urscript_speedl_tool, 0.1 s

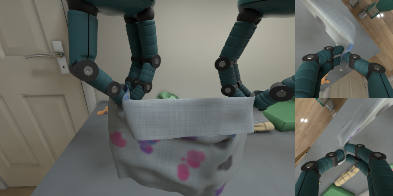R 135 63 139, 0 100 1, -72 -1 69, 0, tips 0 -8 143, 12 10 146, -12 9 145. L -30 61 143, 1 100 1, -70 1 -71, 0, tips 0 5 143, 12 -8 145, -12 -7 145. Base. Head 0 25. Camera 296, 0 42 91, 100 0 0

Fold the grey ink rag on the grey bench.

speedl(in_tool([-0.018, 0.026, 0.041, 0.00, 0.00, 0.00]), a=5) # right
rq_move(255) # right
set_thumb([0.000, 0.000, 0.000]) # right
set_index([0.000, 0.000, 0.000]) # right
set_middle([0.000, 0.000, 0.000]) # right
speedl(in_tool([-0.025, -0.016, 0.040, 0.00, 0.00, 0.00]), a=5) # left
rq_move(255) # left
set_thumb([0.000, 0.000, 0.000]) # left
set_index([0.000, 0.000, 0.000]) # left
set_middle([0.000, 0.000, 0.000]) # left
set_base([0.000, 0.000, 0.00])
set_head([0.00, 0.00])
